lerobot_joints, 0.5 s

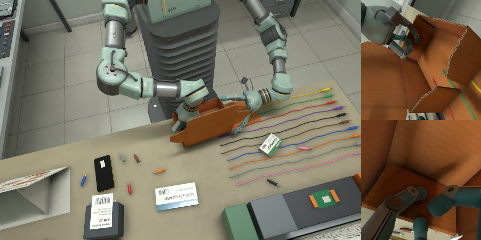R joints 83 26 -107 99 109 -102 115, 474 -161 48, -1 -24 -97, 99 -13 2, 10, tips 0 1 146, 16 9 108, -16 9 108. L joints 41 27 -48 72 144 -84 -2, 495 24 87, -16 -95 -27, -83 28 -48, 142, tips 0 98 136, 85 -49 136, -85 -49 136. Torso joints 398. Base. Camera 926 -297 944, -47 13 -87, 38 92 -7
{"right_j1.pos": 83.4, "right_j2.pos": 26.0, "right_j3.pos": -107.4, "right_j4.pos": 98.7, "right_j5.pos": 109.0, "right_j6.pos": -101.7, "right_j7.pos": 114.8, "right_grip.pos": 7, "right_thumb_x.pos": 0.0, "right_thumb_y.pos": 1.1, "right_thumb_z.pos": 146.1, "right_index_x.pos": 16.1, "right_index_y.pos": 9.1, "right_index_z.pos": 107.9, "right_middle_x.pos": -16.3, "right_middle_y.pos": 9.2, "right_middle_z.pos": 108.2, "left_j1.pos": 41.1, "left_j2.pos": 26.9, "left_j3.pos": -47.6, "left_j4.pos": 71.6, "left_j5.pos": 143.9, "left_j6.pos": -84.1, "left_j7.pos": -2.2, "left_grip.pos": 100, "left_thumb_x.pos": 0.0, "left_thumb_y.pos": 98.3, "left_thumb_z.pos": 135.8, "left_index_x.pos": 85.1, "left_index_y.pos": -49.4, "left_index_z.pos": 136.0, "left_middle_x.pos": -84.8, "left_middle_y.pos": -49.0, "left_middle_z.pos": 135.8, "t1.pos": 397.9, "forward.pos": 0.0, "left.pos": 0.0, "turn_left.pos": 0.0}

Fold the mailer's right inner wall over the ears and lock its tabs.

{"right_j1.pos": 80.8, "right_j2.pos": 26.8, "right_j3.pos": -106.0, "right_j4.pos": 97.6, "right_j5.pos": 106.9, "right_j6.pos": -99.1, "right_j7.pos": 111.5, "right_grip.pos": 7, "right_thumb_x.pos": 0.0, "right_thumb_y.pos": -5.5, "right_thumb_z.pos": 149.7, "right_index_x.pos": 16.0, "right_index_y.pos": 9.1, "right_index_z.pos": 107.8, "right_middle_x.pos": -11.2, "right_middle_y.pos": 10.0, "right_middle_z.pos": 107.1, "left_j1.pos": 41.4, "left_j2.pos": 26.6, "left_j3.pos": -47.6, "left_j4.pos": 70.9, "left_j5.pos": 144.1, "left_j6.pos": -84.5, "left_j7.pos": -2.3, "left_grip.pos": 100, "left_thumb_x.pos": 0.0, "left_thumb_y.pos": 98.3, "left_thumb_z.pos": 135.9, "left_index_x.pos": 85.0, "left_index_y.pos": -48.8, "left_index_z.pos": 135.5, "left_middle_x.pos": -84.9, "left_middle_y.pos": -49.0, "left_middle_z.pos": 135.7, "t1.pos": 397.5, "forward.pos": 0.0, "left.pos": 0.1, "turn_left.pos": 0.0}
